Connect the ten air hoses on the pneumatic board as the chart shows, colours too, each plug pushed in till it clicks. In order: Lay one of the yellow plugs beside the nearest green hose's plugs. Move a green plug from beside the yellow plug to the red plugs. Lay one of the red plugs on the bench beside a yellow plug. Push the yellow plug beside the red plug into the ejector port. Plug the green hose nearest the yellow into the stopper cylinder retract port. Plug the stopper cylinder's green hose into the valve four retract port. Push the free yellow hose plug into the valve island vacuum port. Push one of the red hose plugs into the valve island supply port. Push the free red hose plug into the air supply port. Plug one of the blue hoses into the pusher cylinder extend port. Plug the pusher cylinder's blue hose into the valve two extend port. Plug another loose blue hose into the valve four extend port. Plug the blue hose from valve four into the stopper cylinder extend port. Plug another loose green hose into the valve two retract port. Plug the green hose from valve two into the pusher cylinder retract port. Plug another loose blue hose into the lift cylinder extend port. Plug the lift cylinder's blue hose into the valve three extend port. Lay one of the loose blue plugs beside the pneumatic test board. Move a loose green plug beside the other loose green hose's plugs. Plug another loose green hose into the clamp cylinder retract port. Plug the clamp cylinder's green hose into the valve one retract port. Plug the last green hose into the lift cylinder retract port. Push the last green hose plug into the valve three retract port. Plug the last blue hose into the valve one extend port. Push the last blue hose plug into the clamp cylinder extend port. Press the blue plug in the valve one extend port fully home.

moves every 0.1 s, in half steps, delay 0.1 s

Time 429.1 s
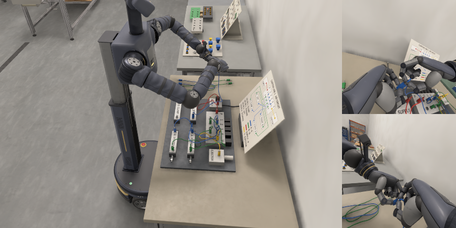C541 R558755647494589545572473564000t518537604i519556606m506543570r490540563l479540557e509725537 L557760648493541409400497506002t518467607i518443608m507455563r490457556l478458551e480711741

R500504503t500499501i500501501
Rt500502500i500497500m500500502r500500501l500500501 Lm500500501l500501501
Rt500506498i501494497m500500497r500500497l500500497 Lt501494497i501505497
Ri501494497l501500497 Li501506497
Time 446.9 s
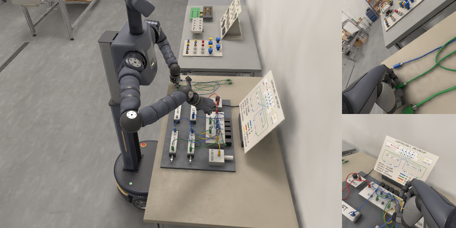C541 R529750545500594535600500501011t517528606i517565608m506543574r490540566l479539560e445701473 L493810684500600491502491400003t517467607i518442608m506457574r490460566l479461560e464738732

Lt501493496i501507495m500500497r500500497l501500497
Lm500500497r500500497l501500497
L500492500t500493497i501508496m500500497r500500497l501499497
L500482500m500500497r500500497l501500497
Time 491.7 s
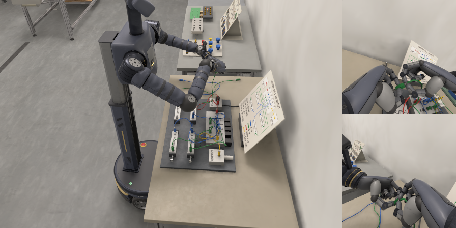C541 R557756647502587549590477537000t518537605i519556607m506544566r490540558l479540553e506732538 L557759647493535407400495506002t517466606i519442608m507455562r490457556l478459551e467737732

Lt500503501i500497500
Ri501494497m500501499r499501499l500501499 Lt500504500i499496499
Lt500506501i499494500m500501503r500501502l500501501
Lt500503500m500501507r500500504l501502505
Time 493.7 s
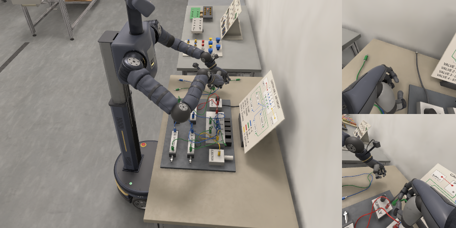C541 R548758602499597526585487551000t518537605i519556607m506545563r490543556l478542551e495718503 L569789651508568427411473464013t517473607i518434608m507457574r490459566l478461559e478742725

R476552405482492499500 L397524500527454515500
R484578432486494498500 L387510513525454513500
R491592462 L382502520522458513500
R497584482 L383496524519462515500
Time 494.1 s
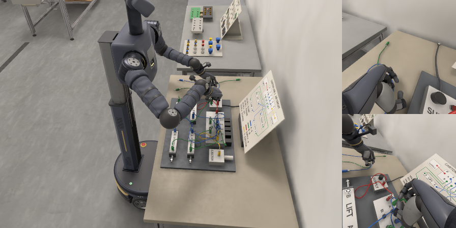C541 R543766583499599514582493557000t518537605i519556607m506545563r490543556l478542551e483716491 L553796651520581444428473436013t517473607i518434608m507457574r490459566l478461559e464753717

R498566494e495522506 L381492528518464517500e437508490
R500538500 L380490531515466516500e438502494
R500516500497500500500 L381490532513466518500e435498494
L380492534513466518500e434496492
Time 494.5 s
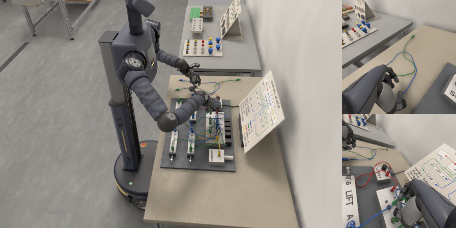C541 R542783579499599512581494558000t518537605i519556607m506545563r490543556l478542551e481721492 L525794659525590465456478413013t517473607i518434608m507457574r490459566l478461559e450755715

R500500500500500500500 L380498534513466518500e430490493
L389512532511468517500e430486493
L403526528508472517500e435482494
L427536520505480514500e451484495
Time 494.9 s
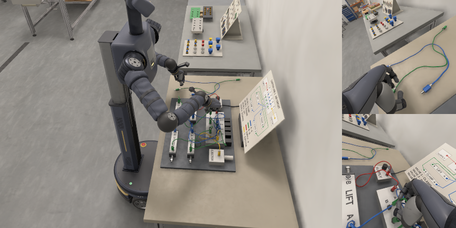C541 R542783579499599512581494558000t518537605i519556607m506545563r490543556l478542551e481721492 L500794667521595478482482403013t517473607i518434608m507457574r490459566l478461559e435753714

R500498500 L457540513504488509500e472490496
L482534506
L494516502500498503500
hold
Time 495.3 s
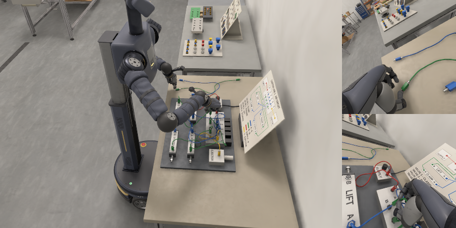C541 R542783579499599512581494558000t518537605i519556607m506545563r490543556l478542551e481721492 L489801670517597484494484401013t517473607i518434608m507457574r490459566l478461559e428750713

L499500498
hold
hold
hold
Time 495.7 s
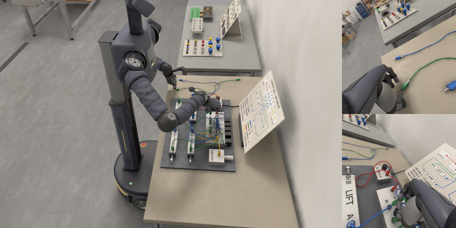C541 R542783579499599512581494558000t518537605i519556607m506545563r490543556l478542551e481721492 L489802670517597483494484401013t517473607i518434608m507457574r490459566l478461559e427751713

hold
R512510493 L511514504
R525518486 L518530507503498500500
R528520487 L514534505
R521518491 L506528501
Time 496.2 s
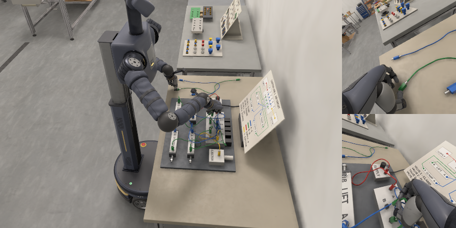C541 R546785577499599512581494558000t518537605i519556607m506545563r490543556l478542551e482721493 L491807671516597484495485401013t517473607i518434608m507457574r490459566l478461559e428752712

R510516497 L500518500507500500500
R503512500 L499510498513500498500
R499508508 L499504498509500498500
R499506516
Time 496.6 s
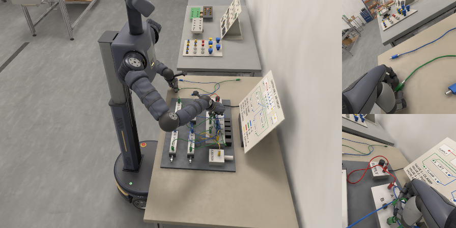C541 R548789577499599512581494558000t518537605i519556607m506545563r490543556l478542551e483722494 L491810671517598490495491401013t517473607i518434608m507457574r490459566l478461559e429754710

R500504523
R498502527
R495500524 Li499499500
R493500520
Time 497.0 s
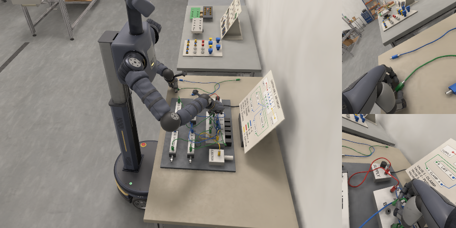C541 R547790582499599512581494558000t518537605i519556607m506545563r490543556l478542551e484724497 L491810671517598490495491401012t517473607i518434607m507457574r490459566l478461559e429754709

R497500512
R498498504
R499492496
R497486492
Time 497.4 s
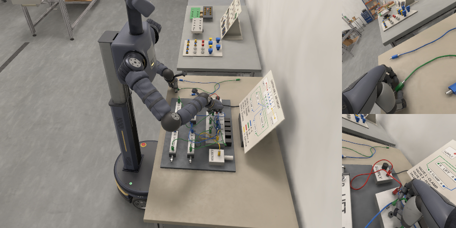C541 R547789584499599512581494558000t518537605i519556607m506545563r490543556l478542551e485726498 L491810671517598490495491401013t517473607i517434607m507457574r490459566l478461559e429754709

R492484489 Li499499501
R486484485
R483488481
R483494481
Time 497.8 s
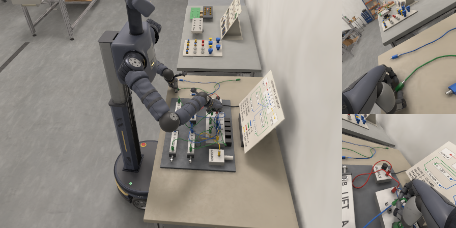C541 R544786581499599512581494558000t518537605i519556607m506545563r490543556l478542551e483724495 L491810671517598490495491401013t517473607i517433608m507457574r490459566l478461559e429754709

R489498488
R495498496
hold
R500500500
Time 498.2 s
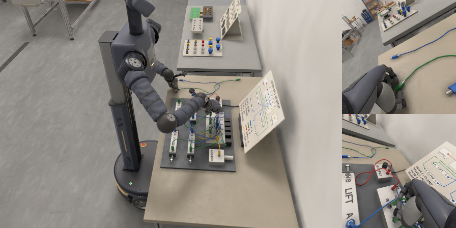C541 R542785579499599512581494558000t518537605i519556607m506545563r490543556l478542551e480723493 L491810671517598490495491401013t517473607i517433608m507457574r490459566l478461559e429754709

hold
hold
R500510503492500496500t500507497i501493497 Lt500495500i500505501
R499518506487500492500i501493496r500500499 Li500505500
R498518507t501508496 Li501505500
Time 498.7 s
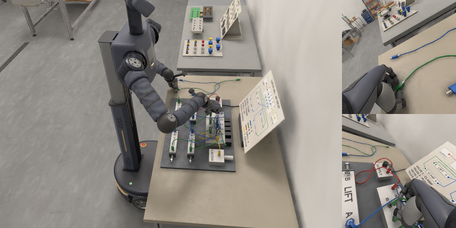C541 R542787579501600508581495558000t518537605i519555607m506545563r490543556l478542551e481723493 L491810671517598491495491401009t517470607i517436608m507457574r490459566l478461559e429754709

R500512503i502492496 Li501505500
R499510498 Lt500499500i500505500
R499510498 Lt500502499i500501499
R499514498 Lt501498498i501502498m500500499r500500499l501500499
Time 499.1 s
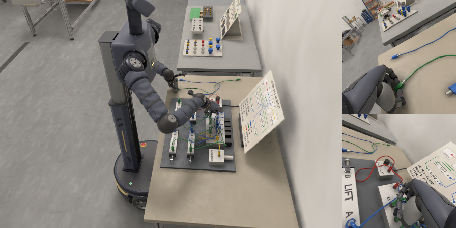C541 R542789579502600506581495558000t518537605i520555608m506545563r490543556l478542550e481726495 L491810671517598490495491401005t517468607i518441608m507457574r490459566l478461559e429754709

R499516498 Lt501494496i501505496m500500497r500500497l501500497
Lt501493497i501506497
R500510497 Li501507498m500500497r500500497
Lm500500497r500500497l501499498
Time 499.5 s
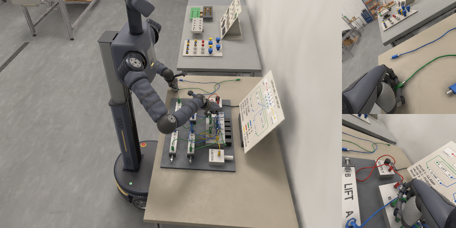C541 R542790579503600506581494558000t518537605i520555607m506545563r490543556l478542550e480726495 L491810671517598490495491401002t518466605i519442606m507457571r490459563l479461557e429754709

L502498499t500495498m500500497l501499498
L502492499t500494498i501507497m500500497r500500497l500500498
L502484499m500500497l500500498e492502493
L500474500m500500497r500499497l500500498e481502485
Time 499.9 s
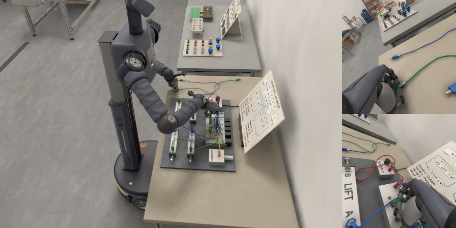C541 R542791579503600506581494558000t518537605i520555607m506545563r490543556l478542550e481726495 L491809671517598490495491401002t517466606i519442607m507456567r490459560l479460554e429754709

L500466500e475502477
L500462500t501494497m500499498r500499498l500499498e472502473
L502466499e475504474
L500478500e480504477
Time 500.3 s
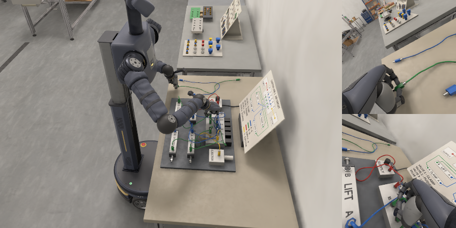C541 R542791579503600506581494558000t518537605i520555607m506545563r490543556l478542550e481726495 L491802671517598490495491401002t517466606i518443608m507456564r490459557l478459552e424755705

Li501508496m500499499r499499499l500499499e485502481
L503498500t502492497i502509496
Lr500499499
Li502509495
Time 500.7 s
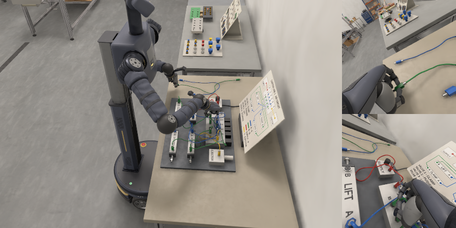C541 R542791579503600506581494558000t518537605i520555607m506545563r490543556l478542550e481726495 L491800671517598490495491401002t517466606i519443608m507455563r490458556l478458551e421755702

hold
hold
R498514497t501508497 L509480498501504502500e498506487
R498520497 L519460495501510502500e499514473
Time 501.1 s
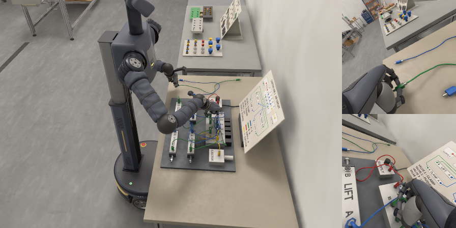C541 R542791579503600506581494558000t518537605i520555607m506545563r490543556l478542550e481726495 L491799671517598490495491401002t517466607i519443608m507455563r490457556l478458551e421755702

R498526494 L549456488501524502500e517526462
R497530492i500492496 L579462482502540503500e539538455
R497534492 L600476479502550506500e554542452
R498530494 L609492478502554506500e564538459
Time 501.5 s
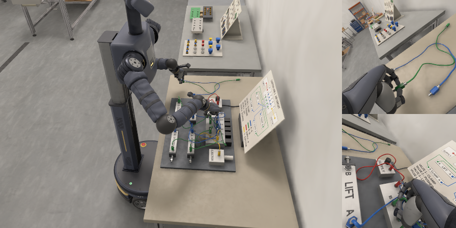C541 R542792579503600507581493558000t517538604i520556607m506545563r490543556l478542550e480727495 L503791668512598488473492404002t517466607i519443608m507455563r490457556l478458550e424760694

R495530494 L611500474502556503500e579528488
R495532494 L609502475503558500500
L605502476499558498500
R498530494 L599498475494558495500
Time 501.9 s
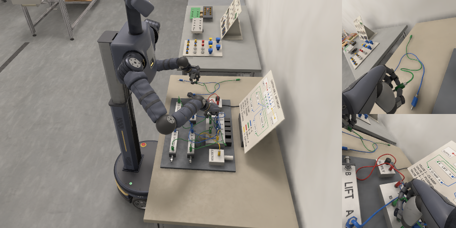C541 R542792579504600507581493558000t517538604i519556606m506545563r490543556l478542550e480727495 L526790663504599486436492424002t517466607i519443608m507455563r490457556l478458550e441767691

L590492477490558490500
R499530496 L583488477486556491500e554480554
L574486479480554490500e547476555
L567482482474552489500e538472554
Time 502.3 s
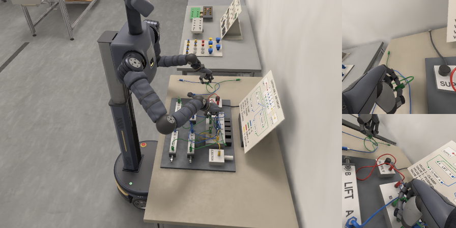C541 R542792579504600507581493558000t517537603i519556606m506545563r490543556l478542550e480727495 L545788657502597477410492458002t517466607i519443608m507455563r490457556l478458550e456765699

R498520497 L555478483467546490500
R500512497 L548470484461542492500
R500504497 L536464485454536492500
R502498499e506492501 L528458487450528493500
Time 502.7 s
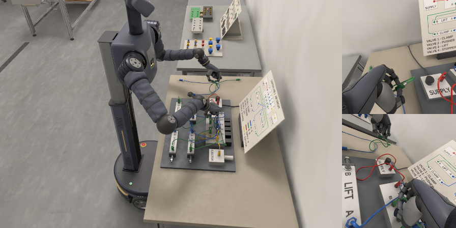C541 R542792579503600507581494558000t517537604i519556607m506545563r490543556l478542550e480727495 L556782652497589454401493493002t518466607i519443608m507455563r490457556l478458550e464759710

Re506494501 L516456488447520493500
L508454491447514493500
R499500498 L501454492446510496500
L498452491446508496500
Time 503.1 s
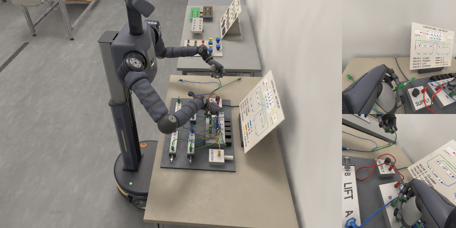C541 R542792579502600506581495558000t517537606i519555608m506545563r490543556l478542550e481726495 L559771649492565425400499509002t518466607i519443608m507455563r490457556l478458550e464756714

L495456494449506496500
L492460493455504497500
L492470493463502498500
L494480495474502499500
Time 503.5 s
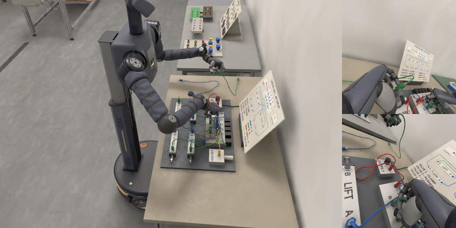C541 R542792579502600506581495558000t517537606i519555608m506545563r490543556l478542550e481726495 L558761647491538408401505512002t518466607i519443608m507455563r490457556l478458550e461759709

L496490498487500500500
L499496498
hold
hold
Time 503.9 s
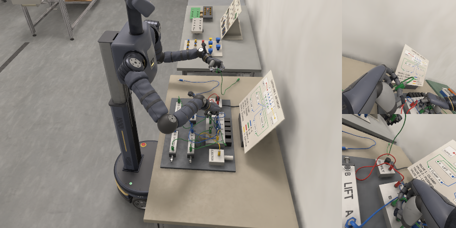C541 R542792579502600506581495558000t517537606i519555608m506545563r490543556l478542550e481726495 L557758646491527404401507512002t518466607i519443608m507455563r490457556l478458550e460761706

hold
hold
hold
hold
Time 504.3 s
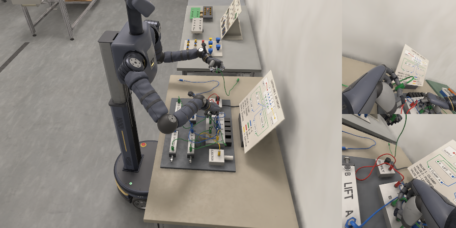C541 R542792579502600506581495558000t517537606i519555608m506545563r490543556l478542550e481726495 L557758646491527404401507512002t518466607i519443608m507455563r490457556l478458550e460761706

hold
hold
hold
hold
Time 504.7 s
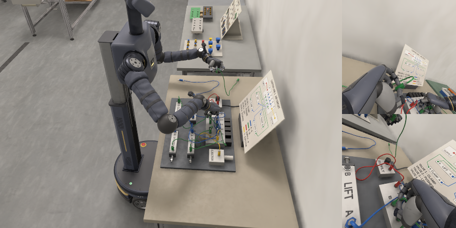C541 R542792579502600506581495558000t517537606i519555608m506545563r490543556l478542550e481726495 L557758646491527404401507512002t518466607i519443608m507455563r490457556l478458550e460761706

hold
hold
Rt500502499i500498498m500500503r500499502l500499501
Rt500493500i499508499m500500506r500499504l501498506
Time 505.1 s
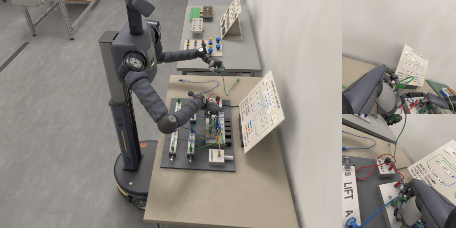C541 R542792579502600506581495558000t517537606i519555608m506545563r490543556l478542550e481726495 L557758646491527404401507512002t518466607i519443608m507455563r490457556l478458550e460761706

Rt500488501i498513500m500499510r500498509l501497506
Rt500489502i498514501r500499505l501499507
Rt500492502i499507501
Rt500497500m500500502r500500502l500500502
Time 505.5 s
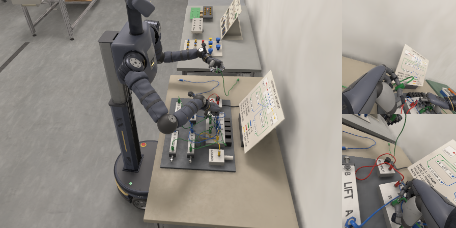C541 R542792579502600506581495558013t517527607i517567608m506544572r490541563l479539557e481726495 L557758646491527404401507512002t518466607i519443608m507455563r490457556l478458550e460761706

Rl500500501
Rt499496499i499504500
R498496501t498493500i499507500r500499502
R498492501t499496500i499504500
R500486500t499491505i499509506
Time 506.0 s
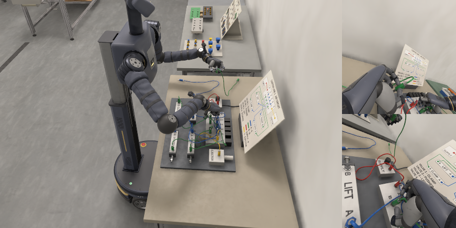C541 R542792579502600506581495558023t516521606i516573608m506543574r490540565l479539559e481726495 L557758646491527404401507512002t518466607i519443608m507455563r490457556l478458550e460761706

R500482500t499489512i499511515 Lt502491495i501508496
R500478500t499487515
R500472500i500504507
R500466500i500503503
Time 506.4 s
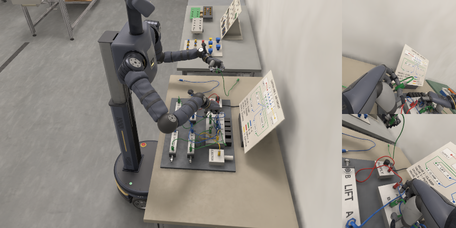C541 R542789579502600506581495558039t515511616i515585620m506543574r490540566l479539559e481725494 L557758646491527404401507512002t518466607i519443608m507455563r490457556l478458550e460761706

R500464500t500500501
R500460500t500499501
R500456500t500499500
R498452501
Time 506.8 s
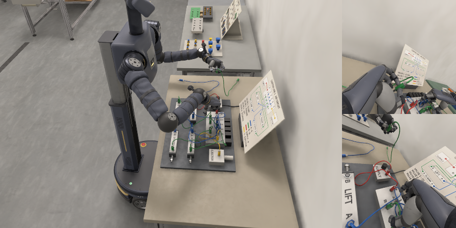C541 R542781579502600506581495558046t515505623i515589624m506543574r490540566l479539559e482721493 L557758646491527404401507512002t518466607i519443608m507455563r490457556l478458550e460761706

R501452504
R507456522504502502500e520482507
R513462543510504503500e530490520
R514464552512504503500
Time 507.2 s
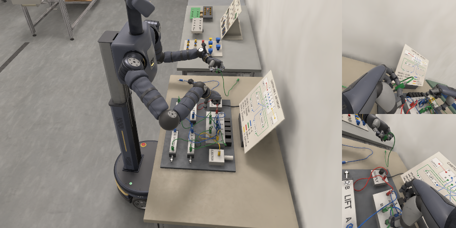C541 R543770581502600507582494557047t515504623i515589625m506543574r490540566l479539559e484717493 L557758646491527404401507512002t518466606i519443608m507455563r490457556l478458550e460761706

R515464556512506503500t500502498i500496494
R521466577518508504500t501508491i501488483
R527468598524508505500t501511484
R530468608525508503500t501511486i501491490
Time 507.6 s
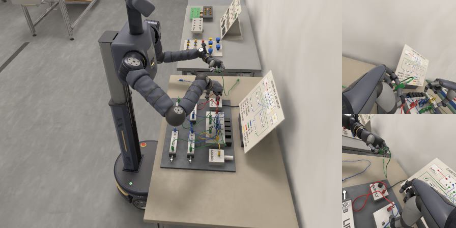C541 R546762595500598518584490553040t515508620i515582617m506544574r490540566l479539559e492718500 L557758646491527404401507512002t518466606i519443608m507455563r490457556l478458550e460761706

R529468611525508503500t500510492i501491498e546522573
R528470609525508503500t501510498i502489500e541520577
R527468605526508501500t501510499i501495500e534522577
R525472596524506502500t500503500
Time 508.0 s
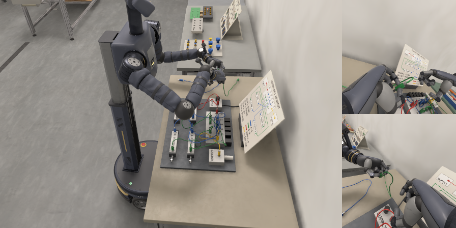C541 R552756617498594534587485547022t516520607i517571608m506544574r490540566l479539559e502723516 L557758646491527404401507512002t518466606i519443608m507455563r490457556l478458550e460761706

R522478581521504501500t500498499i500498499m500500499r500501499l500500499
R516482561516504501500t500496500i500498500m499500500l501500500
R510488540510504500500t501502500m499500500l500500501 Lt501492497i501509494
R506494521506502498500m500500501l500500501
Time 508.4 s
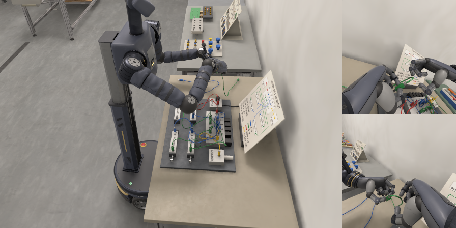C541 R557750638498587550589480540016t517524606i518566607m506543574r490540566l479539559e506727530 L557758646491527404401507512002t518466606i519443608m507455563r490457556l478458550e460761706

Rt500503500r500500501
Rt500502499i501496499m500500499r500499500l500500499
Rt500501500i500499500m500501500 Lt501493497i502507496
Rt500503499i500497499m500500499r500500499 Lt501496498i501505497
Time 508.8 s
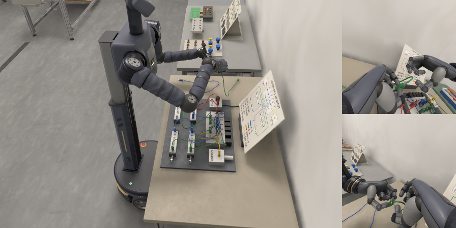C541 R558749641499586552590478539012t517527606i518565608m506543574r490540566l479539560e507728533 L557758646491527404401507512002t518466607i518443608m507455563r490457556l478458550e460761706

Rt500500501i499502500m500500501r500500501 Lt501497498i501504497l500500501
Rr500500501l500500501 Lm500501501r500500501
Ll501501501
Lt500497499
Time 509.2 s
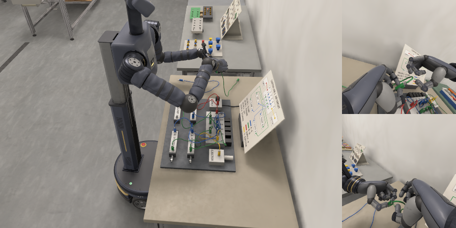C541 R558749641499586552590478538010t517529606i518564607m506543574r490540566l478539559e507728533 L557758646491527404401507512002t518466606i519443608m507455563r490457556l478458551e460761706

hold
R500498500499498498500
R498500501496490495500
R498502504494480489500
